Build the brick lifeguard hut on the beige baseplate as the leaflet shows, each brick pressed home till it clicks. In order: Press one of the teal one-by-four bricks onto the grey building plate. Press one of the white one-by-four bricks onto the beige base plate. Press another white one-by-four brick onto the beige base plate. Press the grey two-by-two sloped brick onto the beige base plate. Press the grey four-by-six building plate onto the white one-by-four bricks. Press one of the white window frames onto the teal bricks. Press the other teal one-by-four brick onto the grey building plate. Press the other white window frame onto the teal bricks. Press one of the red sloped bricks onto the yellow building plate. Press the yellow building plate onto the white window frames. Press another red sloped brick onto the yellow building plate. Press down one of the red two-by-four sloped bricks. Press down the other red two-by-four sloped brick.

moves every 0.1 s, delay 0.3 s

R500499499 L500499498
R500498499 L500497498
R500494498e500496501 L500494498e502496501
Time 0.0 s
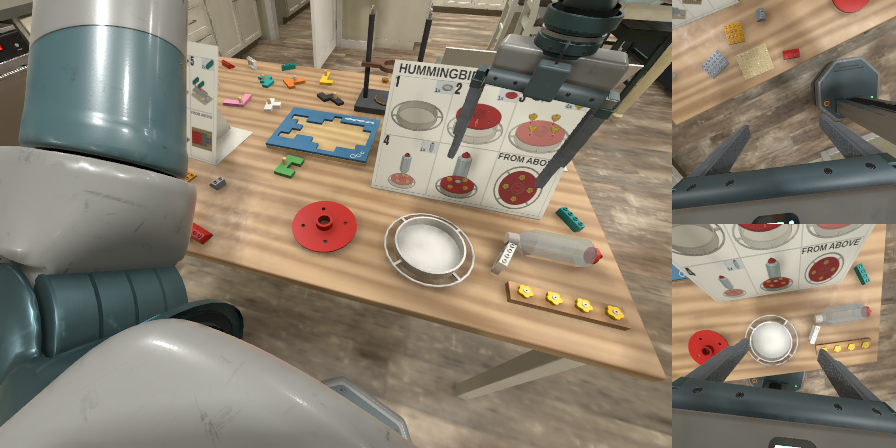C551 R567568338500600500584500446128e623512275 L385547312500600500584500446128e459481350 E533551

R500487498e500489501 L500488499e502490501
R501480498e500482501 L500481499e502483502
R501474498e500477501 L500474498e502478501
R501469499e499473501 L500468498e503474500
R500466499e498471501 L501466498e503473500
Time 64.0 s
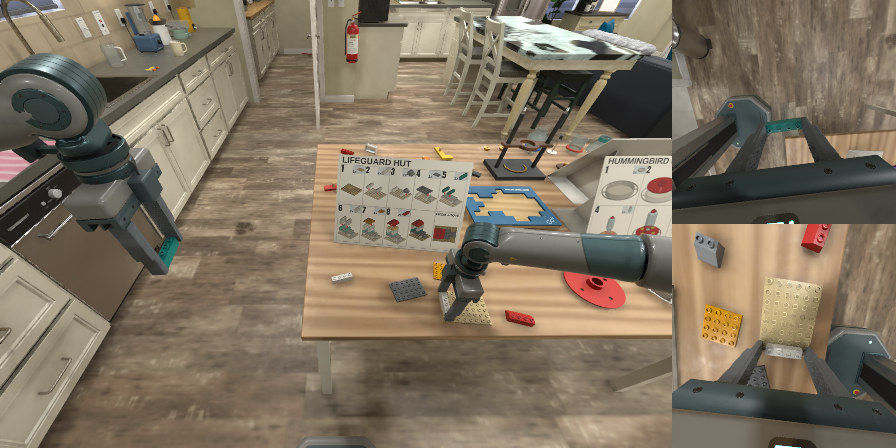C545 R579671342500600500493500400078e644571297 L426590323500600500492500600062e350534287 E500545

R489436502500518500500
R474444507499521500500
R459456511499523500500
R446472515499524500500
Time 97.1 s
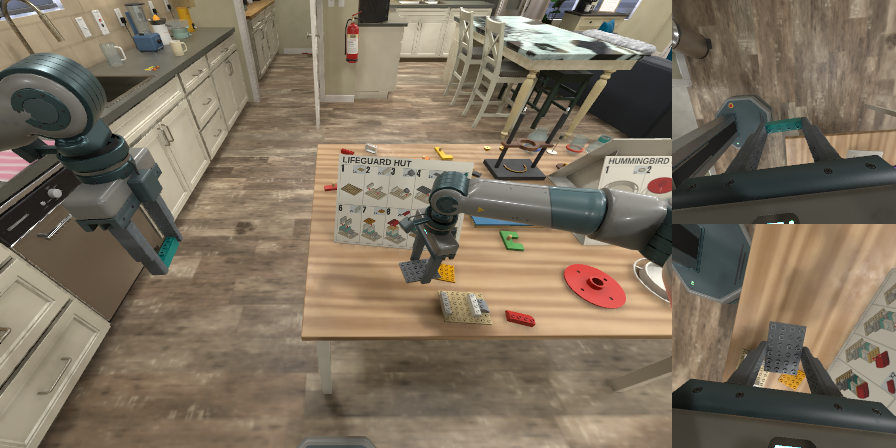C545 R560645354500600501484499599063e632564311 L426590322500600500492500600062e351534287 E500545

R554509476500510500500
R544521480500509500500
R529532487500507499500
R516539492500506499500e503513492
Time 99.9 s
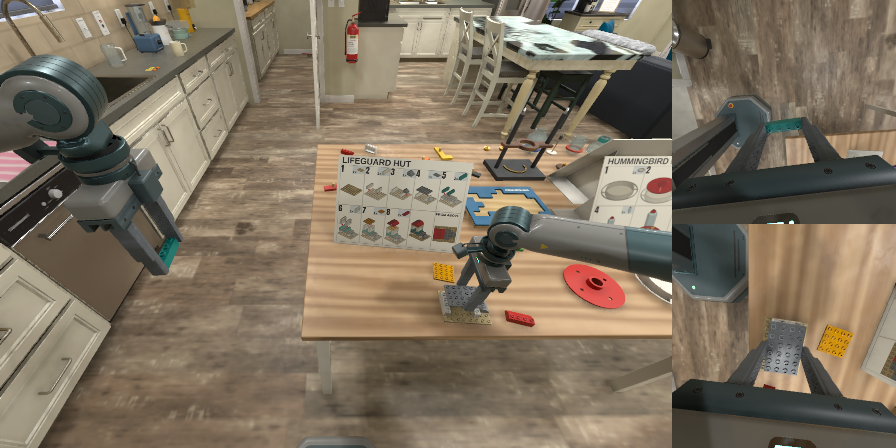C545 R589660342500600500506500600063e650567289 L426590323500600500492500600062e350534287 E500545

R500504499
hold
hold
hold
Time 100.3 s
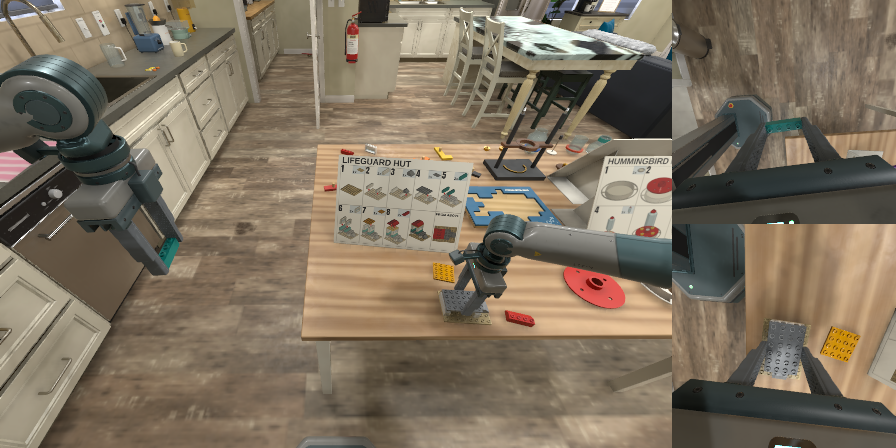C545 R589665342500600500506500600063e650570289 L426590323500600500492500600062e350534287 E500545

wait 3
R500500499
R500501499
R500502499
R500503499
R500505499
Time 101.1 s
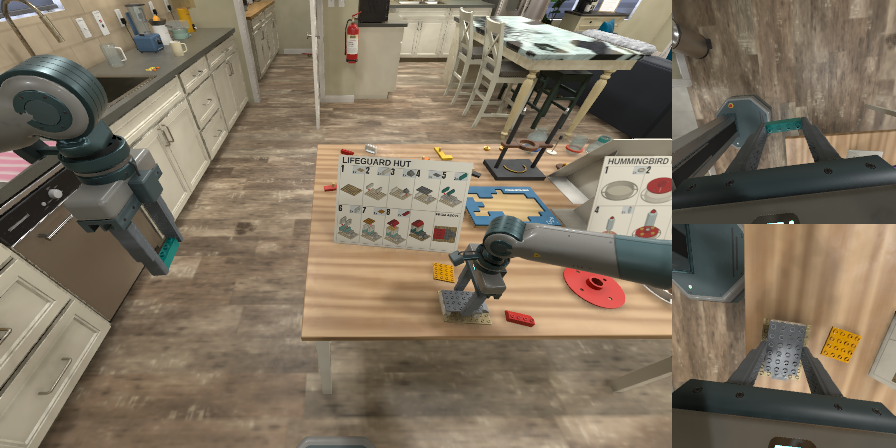C545 R589666342500600500506500600063e650570289 L426590323500600500492500600062e350534287 E500545

R500508499
R500511499
R500513499
R500513499
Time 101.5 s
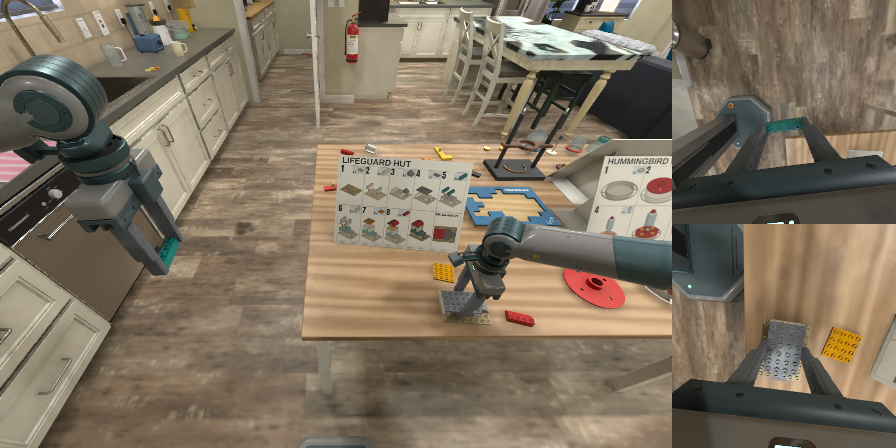C545 R589666342500600500506500600063e650570290 L426590323500600500492500600062e350534287 E500545

R500511499
R500505499
R500501499
R500500499
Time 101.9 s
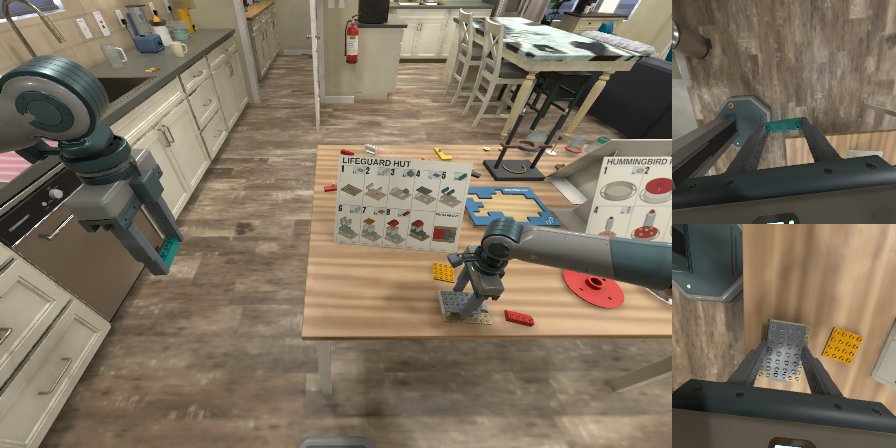C544 R589667343500600500506500600063e650571290 L426590323500600500492500600062e351534288 E500545

hold
hold
hold
hold
hold
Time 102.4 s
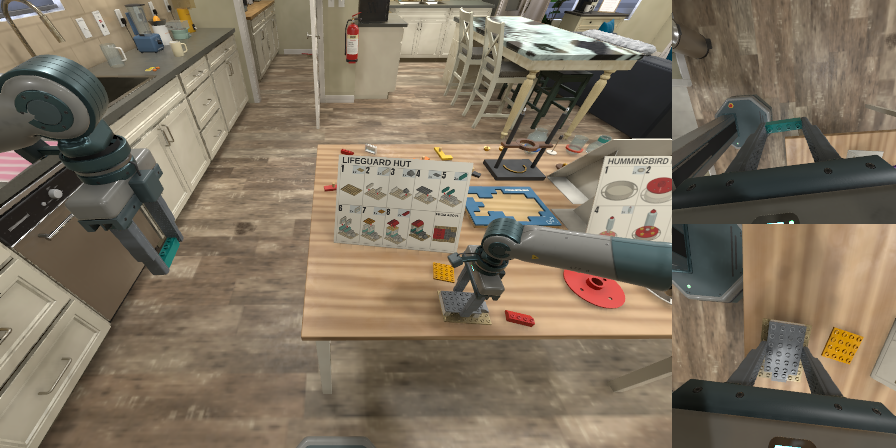C545 R589667342500600500507500600063e649571290 L426590323500600500492500600062e350534287 E500545

hold
R500500499500500500515
hold
hold
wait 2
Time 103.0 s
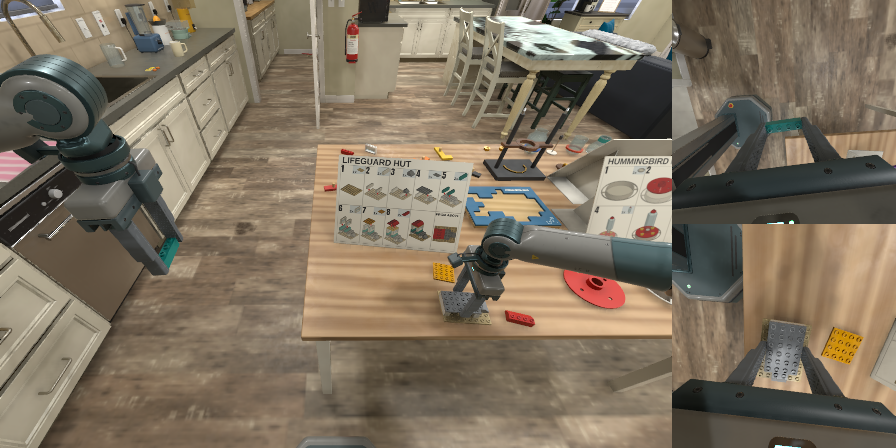C545 R589667342500600500506500600078e649571289 L426590323500600500492500600062e350534287 E500545

hold
R500490499
R500479499e502489501
R500463499e505481499
R499450498500498500496
R498439496500494500500
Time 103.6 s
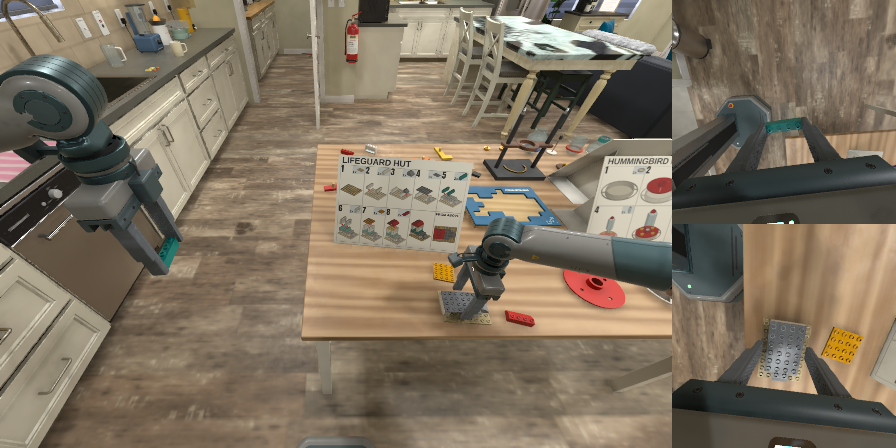C545 R589667342500600500506500600078e649571289 L426590323500600500492500600062e350534287 E500545

R496434493500489500493
R493432488500482500500
R491432484499475500492
R488435480499469500500e503472499
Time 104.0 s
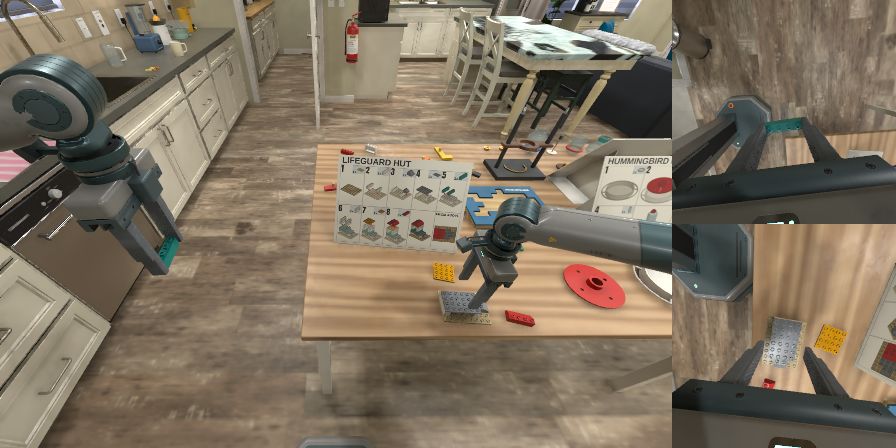C545 R588650342500600501503499600067e652564288 L426590323500600500492500600062e350534287 E500545

R488438478499465500491
R487441477499463500500
R486442477499462500492
R486442477500462500500
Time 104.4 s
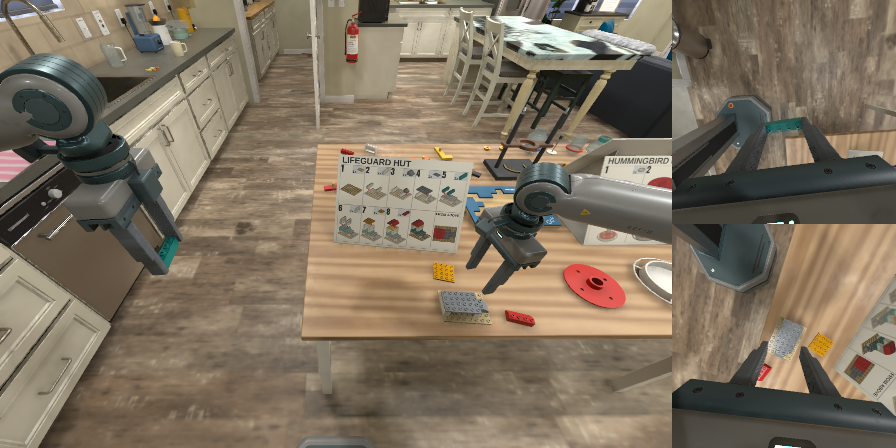C545 R585628337500600501476499597050e654555286 L426589323500600500492500600062e350533287 E500545

R486442476500462499492
R486443477500463499500
R487446478499464499496
R489455481499470500500e494477506
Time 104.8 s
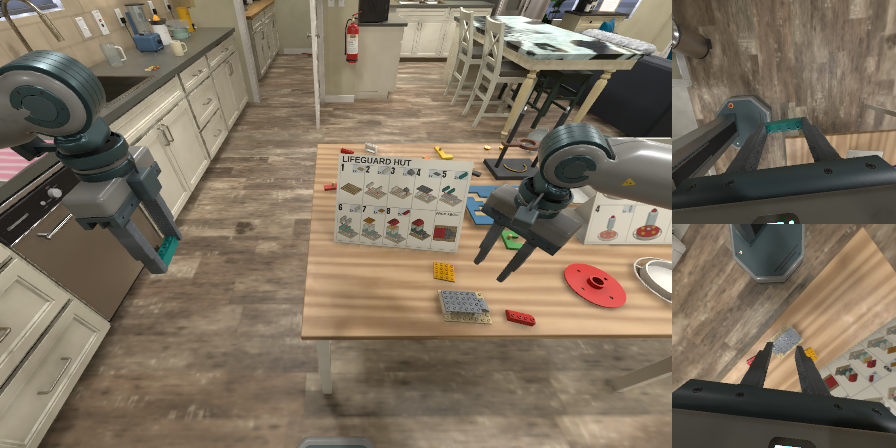C545 R581609330500600501438499578034e654547286 L426589323500600500492500600062e350533287 E500545

R492465485499477500500e495482505
R495479491499486500500
hold
R499496497
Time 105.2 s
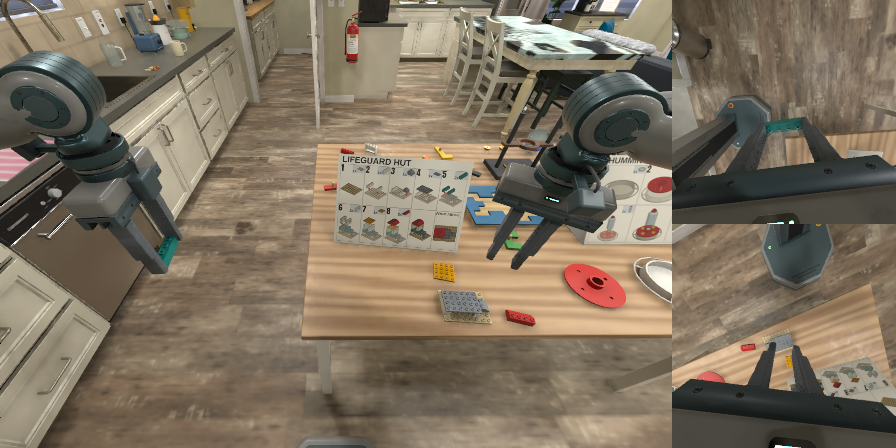C545 R577593323500600501413500550030e653540287 L426589323500600500492500600062e350534287 E500545

hold
hold
hold
B500499500
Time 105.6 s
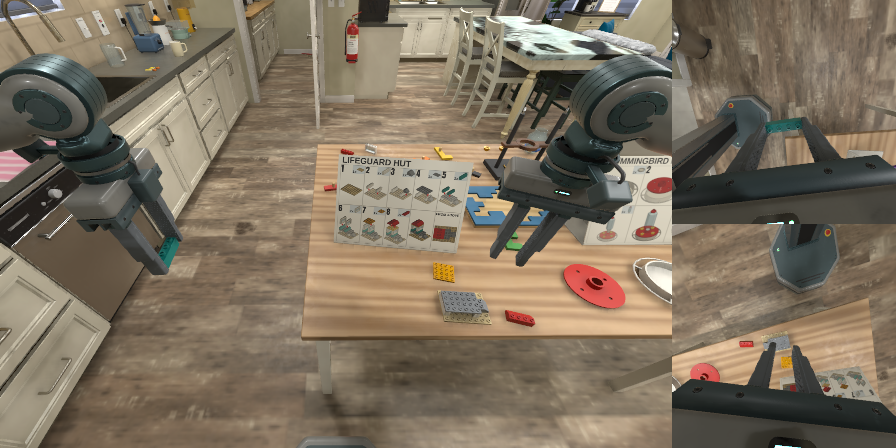C545 R576590322500600500409500542030e652537288 L426590323500600500492500600062e350534287 E500545

R500499499 B500495500
B500489500
B501482501
B501476501
B501470500
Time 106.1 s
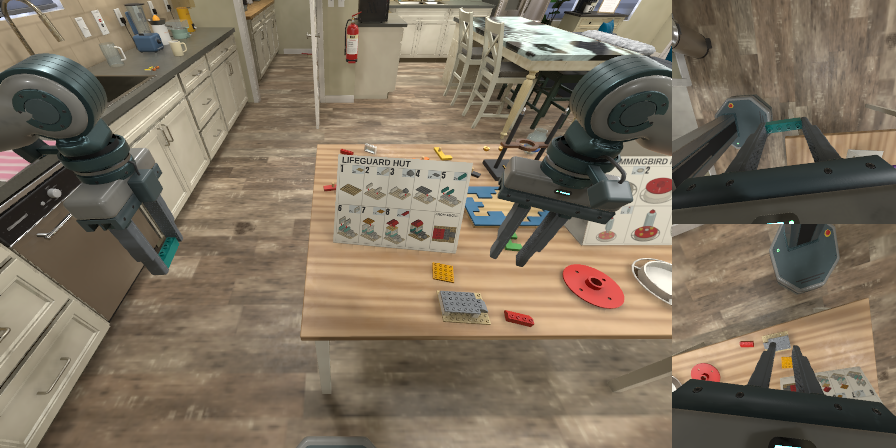C545 R577589322501600500409501542030e653537288 L427590323500600500492500600062e351534287 E500545

B501465500
B501460501
B501455501
B501451501
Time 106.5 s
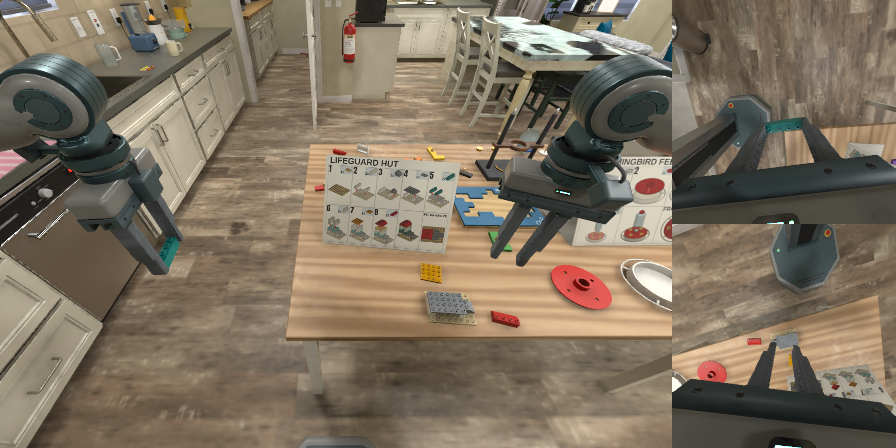C545 R577589322501600500409501542030e651537288 L427590323500600500492500600062e349534287 E500545

B501446501
B501442501
B501438501
B502436501
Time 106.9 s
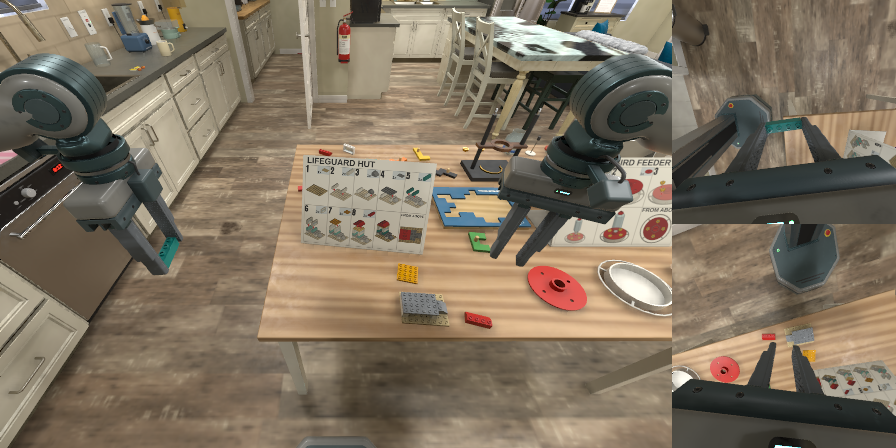C545 R576589322501600500409501542030e650537288 L426590323500600500492500600062e348534287 E500545

B502433502
B502431502
B502429501
B502428501
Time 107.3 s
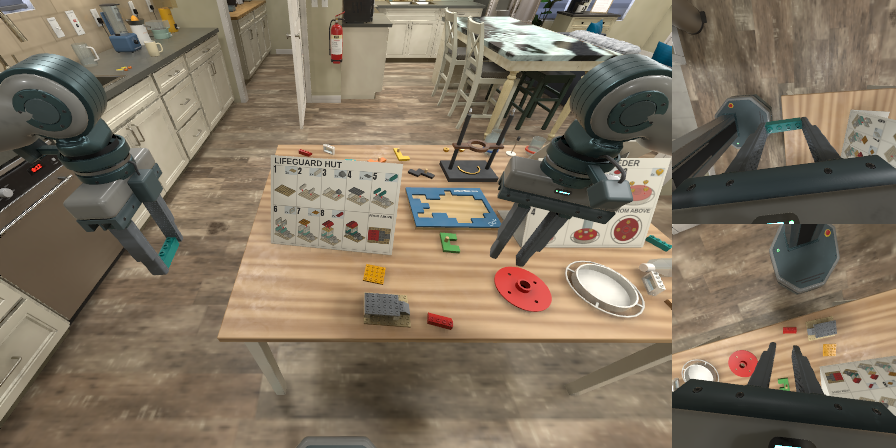C545 R576589322500600500409500542030e649537288 L426590323500600500492500600062e347534287 E500545

B501427501
B501426501
B502427502
B502428502
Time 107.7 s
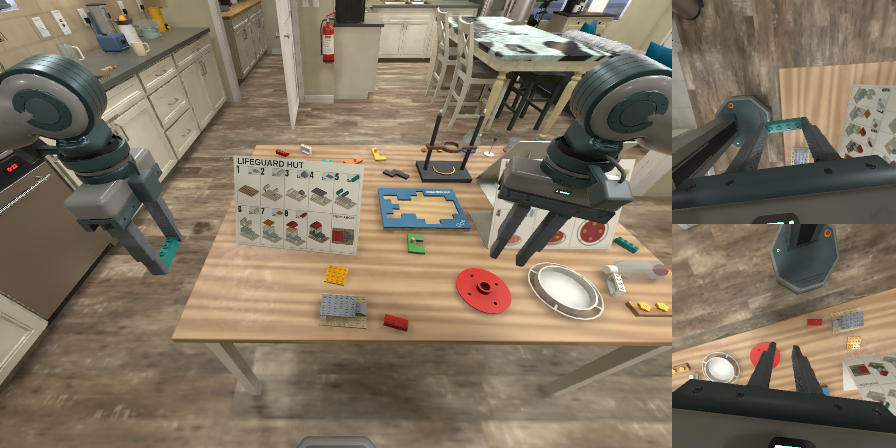C545 R576590322500600500409500542030e648537288 L426590323500600500492500600062e346534287 E500545

B502429501
B502431501
B502433501
B501436501
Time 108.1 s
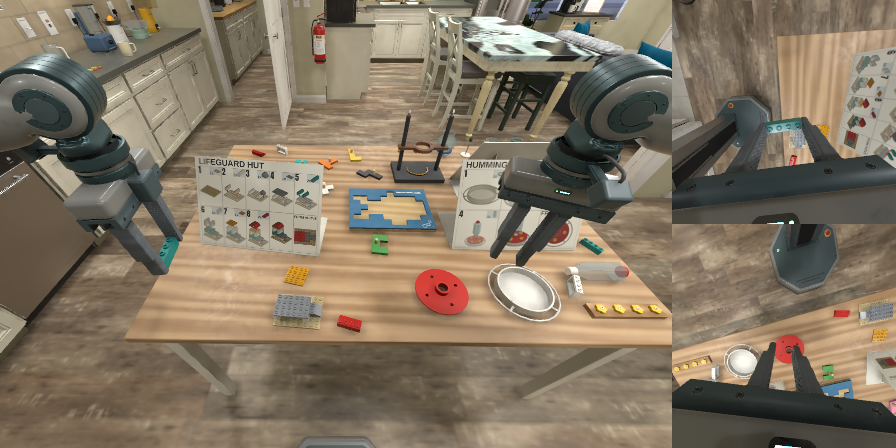C545 R576590322500600500409500542030e648537288 L426590323500600500492500600062e346534287 E500545

B501439501
B501443501
B502447501
B502452501
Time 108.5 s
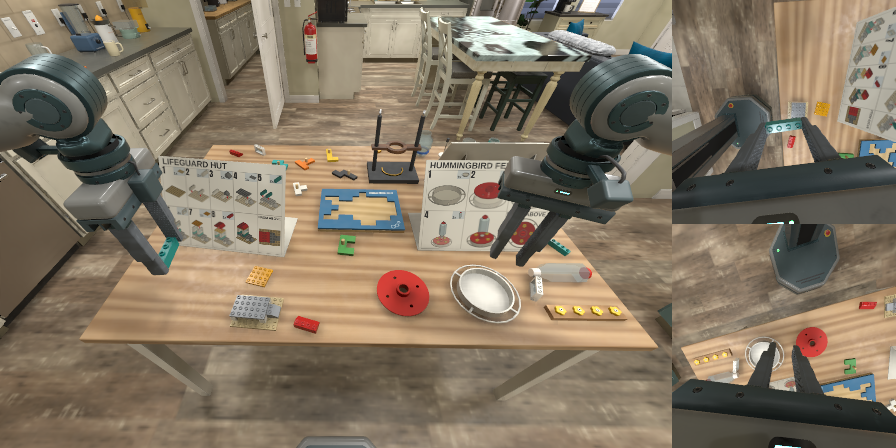C545 R576590322500600500409500542030e649537288 L426590323500600500492500600062e347534287 E500545

B501456501
B501461501
B501466501
B500472501
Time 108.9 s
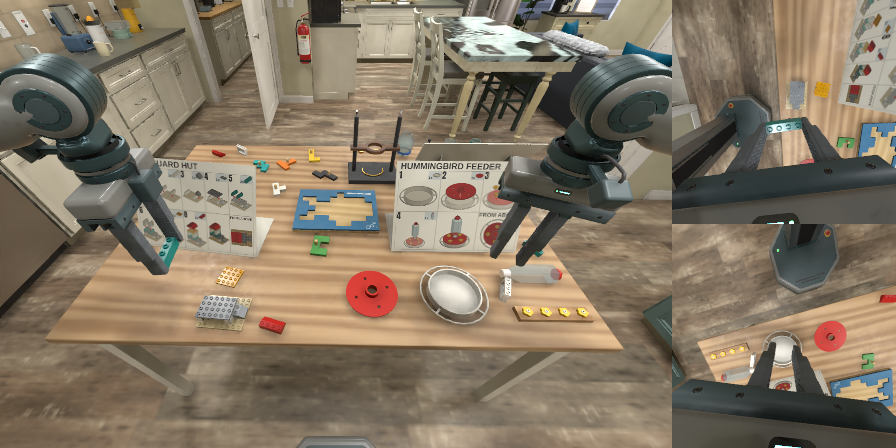C545 R576590322500600500409500542030e649537288 L426589323500600500492500600062e347534287 E500545

B500478500
B501484500
B501490500
hold
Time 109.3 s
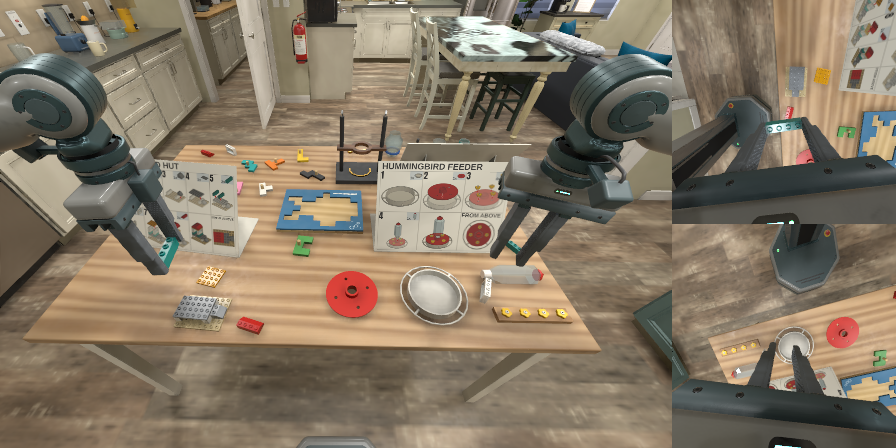C545 R576590322500600500409500542030e650537288 L426589323500600500492500600062e348534287 E500545

hold
hold
hold
hold
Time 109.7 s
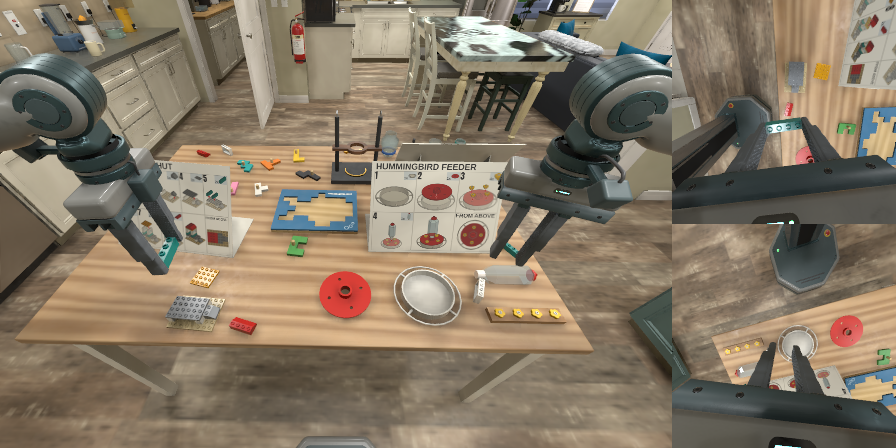C545 R576590322500600500409500542030e652537288 L426590323500600500492500600062e350534287 E500545

hold
L494508502500501500500
L486518504
L476532508500502500500
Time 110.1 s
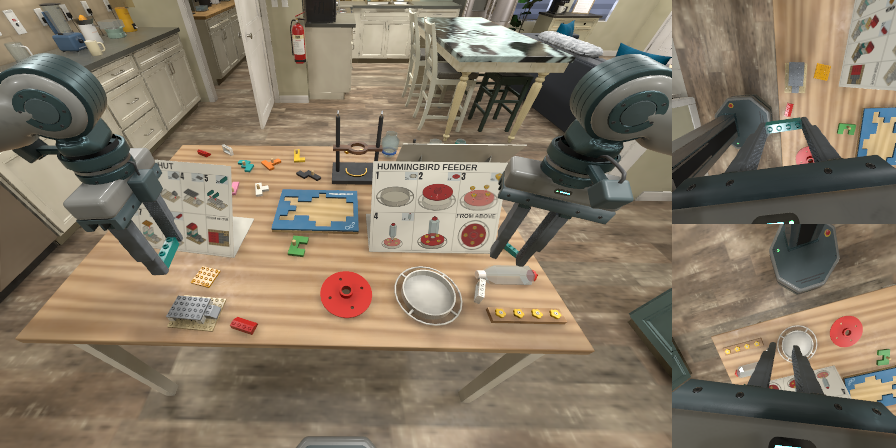C545 R576589322500600500409500542030e653537288 L426590323500600500492500600062e350534287 E500545

L468543512500504500500
L462551515501505500500
L459554516501505500500
L458556516501505500500
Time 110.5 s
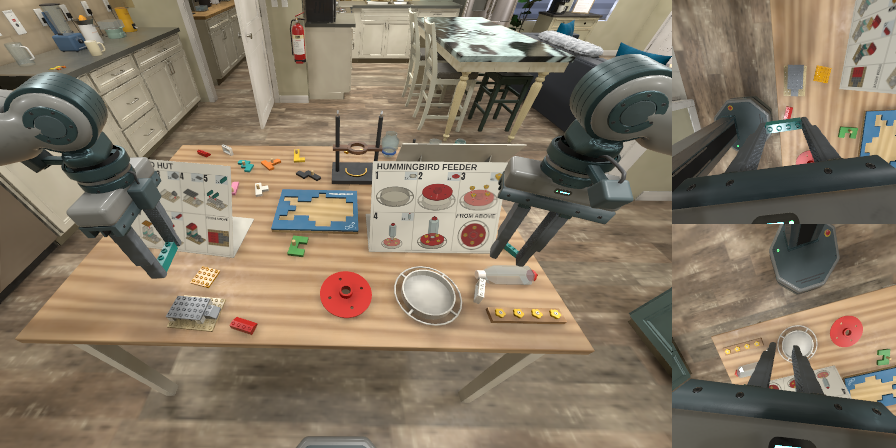C545 R576590322500600500409500542030e652537288 L422596325500600499494501600062e348537285 E500545

L458556516501504501500e491519480
L457557516501505501500e492516482
L458557516501505501500
L461557515501505500500
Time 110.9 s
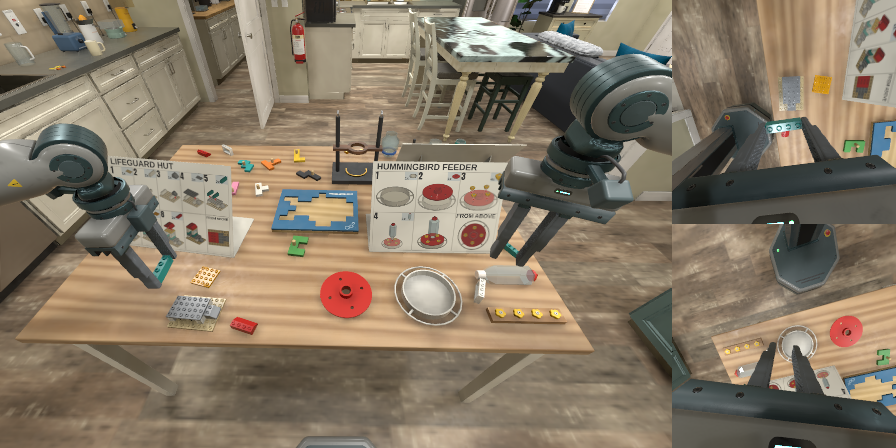C545 R576589322500600500409500542030e653537288 L411612330501600499499501600062e344546277 E500545

L466556513501504500500
L476555509501504500500
L485552505501503501500
L494545502501503501500
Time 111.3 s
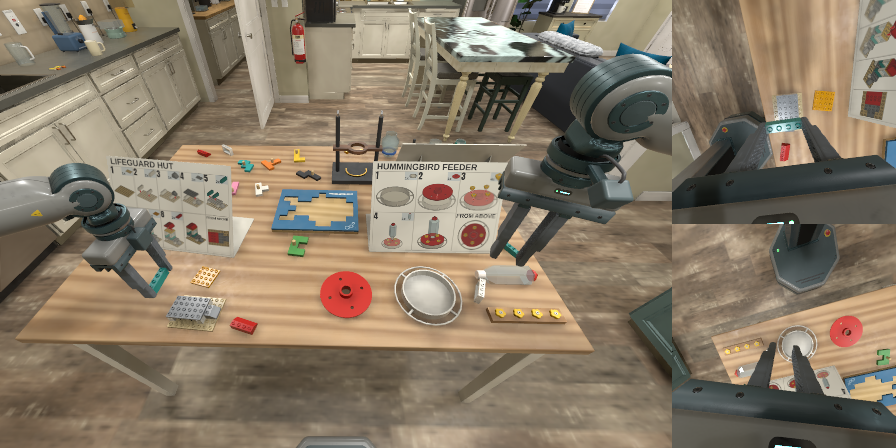C545 R576589322500600500409500542030e653537288 L396633336500600499505501600062e342551272 E500545

L498536501
L500523500
hold
hold
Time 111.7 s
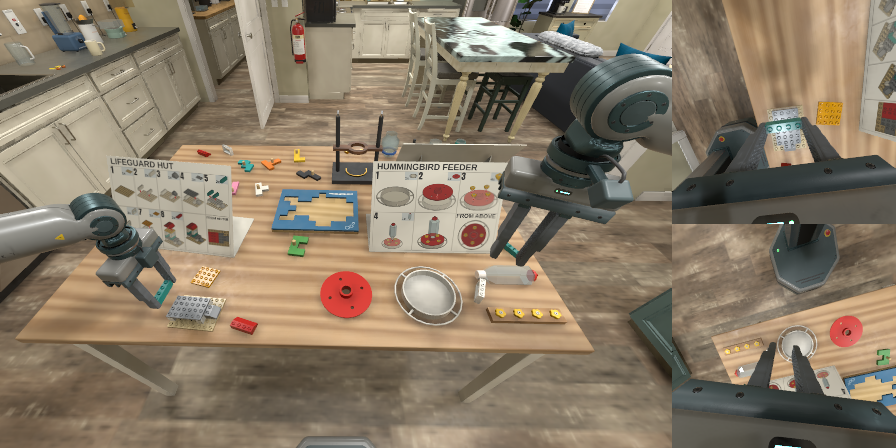C545 R576589322500600500409500542030e653537288 L391649337500600499508501600062e342556272 E500545

hold
hold
hold
hold
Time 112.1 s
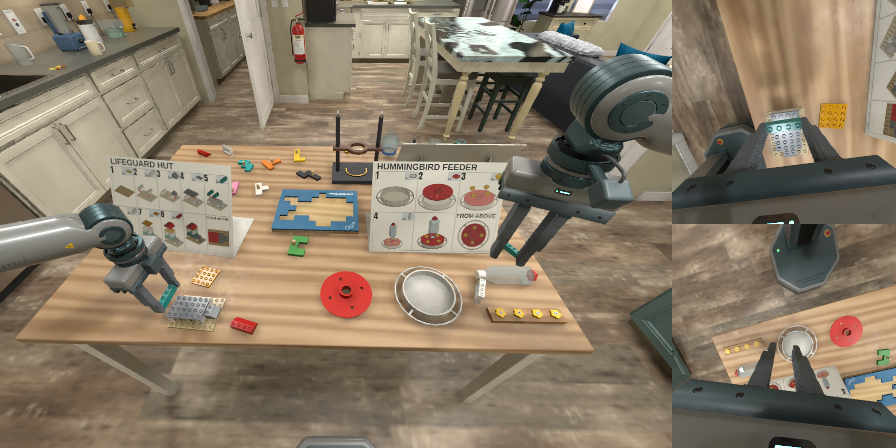C545 R576589322500600500409500542030e653537288 L391654338500600500509500600062e343559273 E500545

hold
L500504499
L500509500
L499515500500501500500
L499518501e503505506
L499518500e503504506
L500515500e503504506
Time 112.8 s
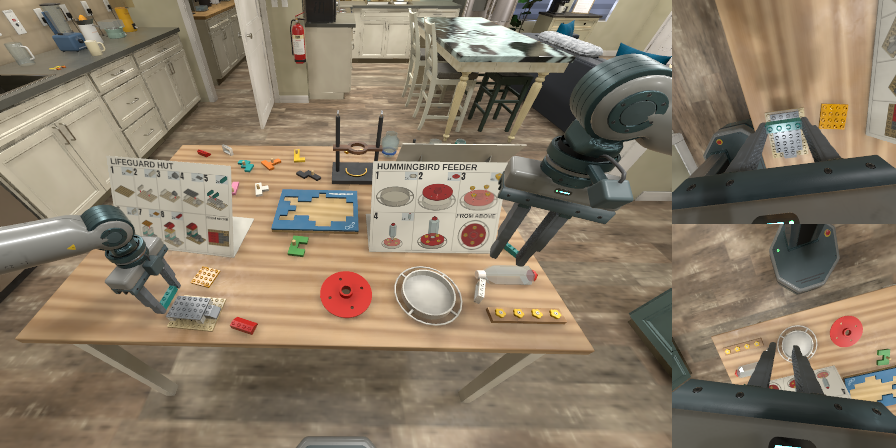C545 R576589322500600500409500542030e653537288 L391656338500600500509500600062e343559273 E500545

L501510499e502503504
Le501501503
L500501499
hold
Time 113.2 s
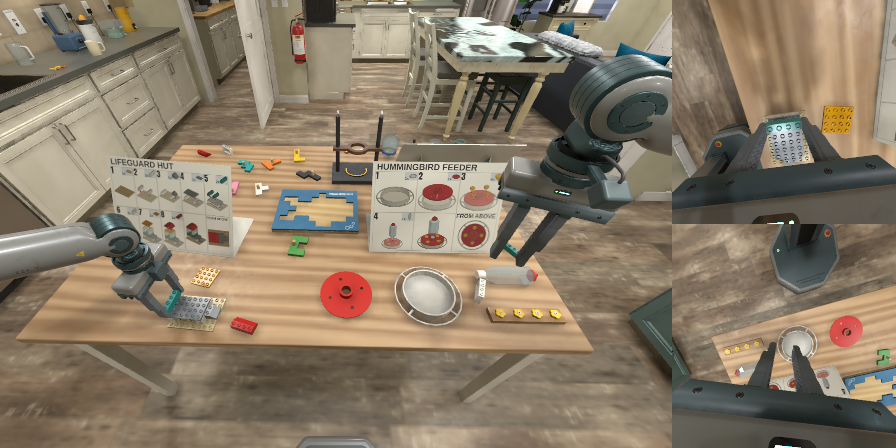C545 R576590322500600500409500542030e653537288 L390661338500600500510500600062e344561275 E500545

hold
hold
hold
hold
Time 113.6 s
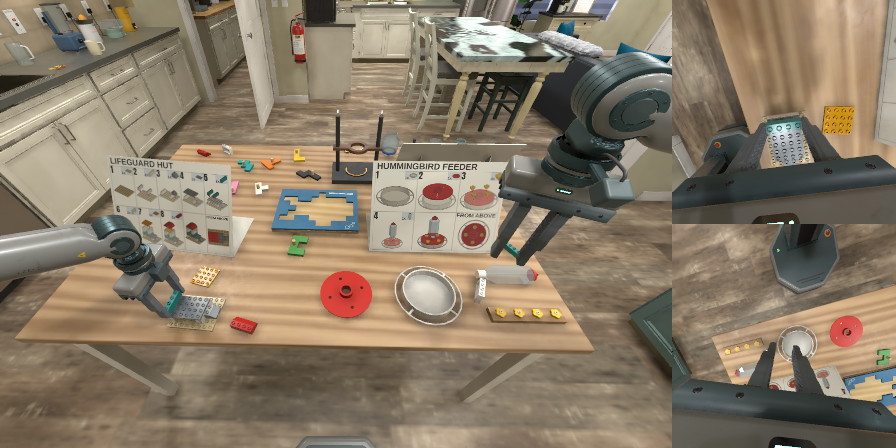C545 R576589322500600500409500542030e652537288 L390662338500600500509500600062e344560275 E500545

L500499499
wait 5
L500500499
L500501499
L500503499
L500503499
L500505499
L500506499
L500507499
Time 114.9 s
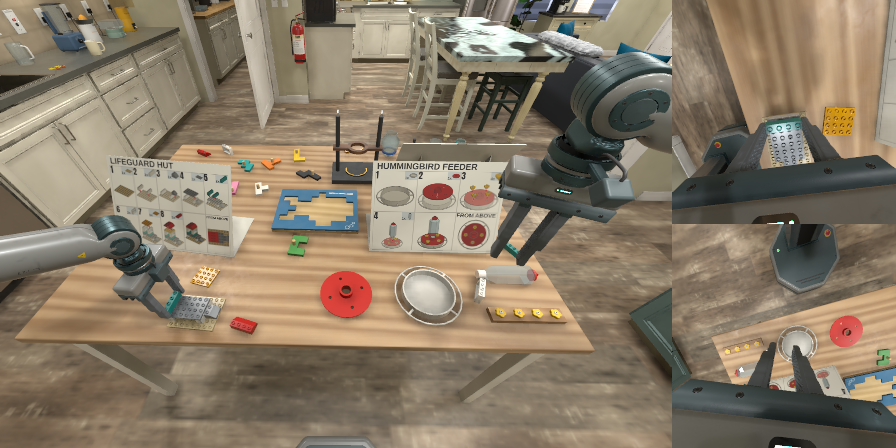C545 R576589322500600500409500542030e652537288 L390662338500600500509500600062e344561275 E500545

L500509499
hold
hold
L500503499
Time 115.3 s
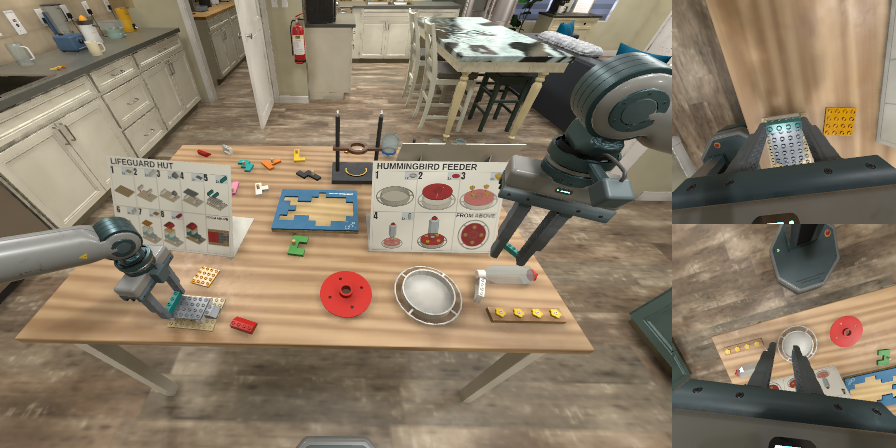C544 R576589322500600500409500542030e652537288 L390663338500600500509500600062e344561276 E500545

L500501499
hold
L500500499
hold
hold
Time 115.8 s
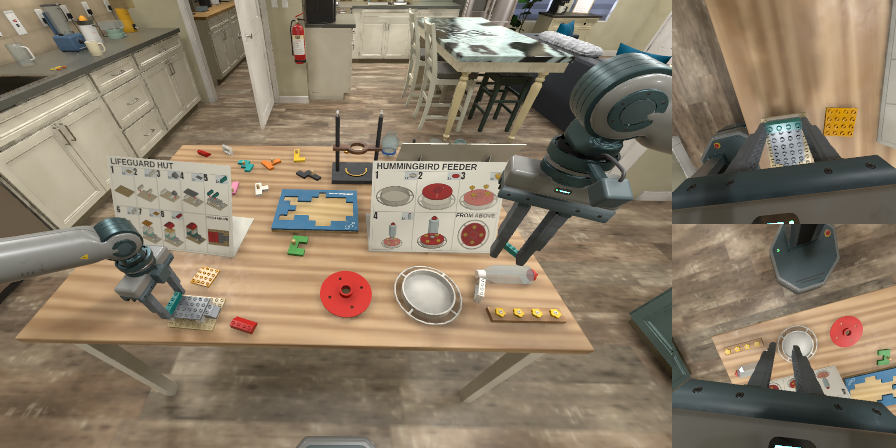C544 R576589322500600500409500542030e652537288 L390664339500600500509500600062e344561276 E500545

hold
hold
hold
L500500499500500500515
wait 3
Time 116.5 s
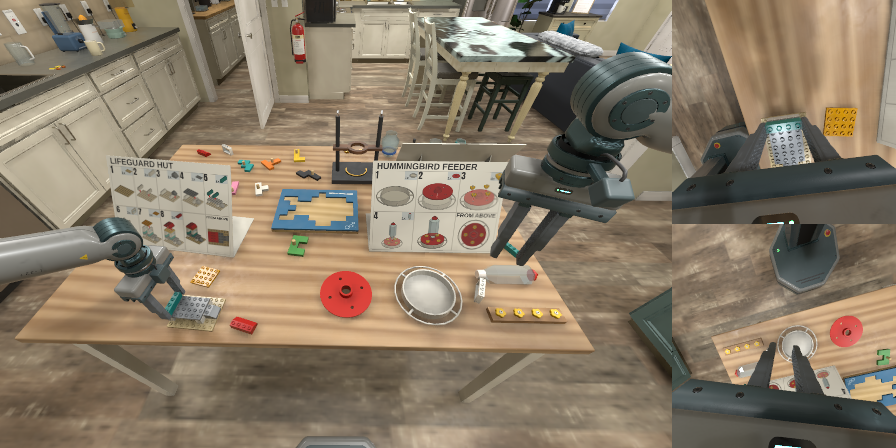C545 R576589322500600500409500542030e652537288 L390664338500600500509500600062e344561276 E500545

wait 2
R505507503 L501490499
R510516509 L501480500
R518528516 L501464499
R524537522 L503450498500501500496
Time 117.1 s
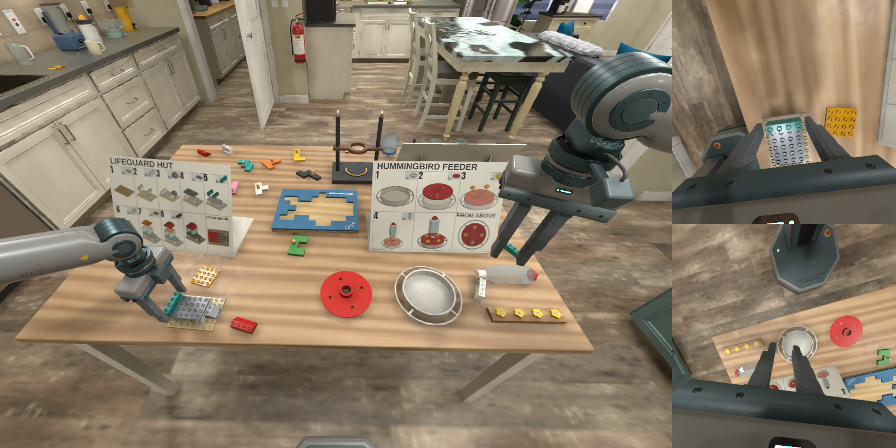C545 R576589322500600500409500542030e652537288 L390664338500600500509500600077e344561276 E500545

R529544526 L508440496500502500500
R531548529 L514436493500503500493
R532550530e505519491 L521436490500505500500e498481498
R532551531e504517493 L527438487500506500492e500480503
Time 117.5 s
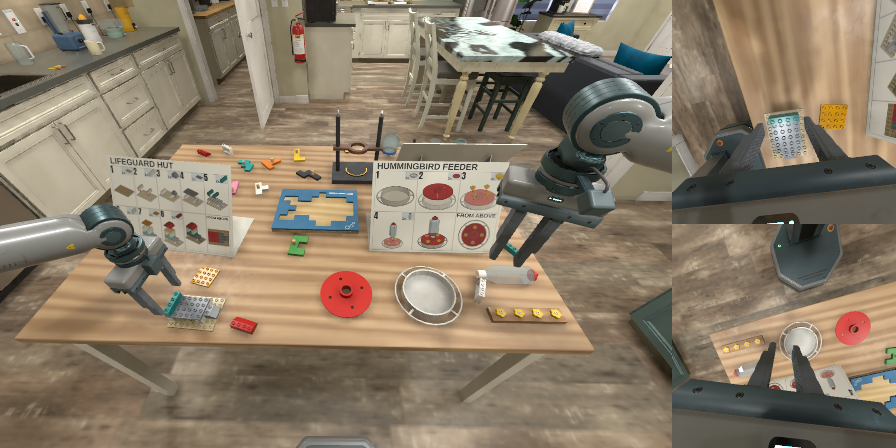C545 R581596326500600500409500542030e654542286 L390655338500600500510500600073e343558273 E500545

R533552531 L532440485499508500500
R533552531 L535442483499508500491
R532552531 L537443482499509500500
R531552530 L538444482499509500492
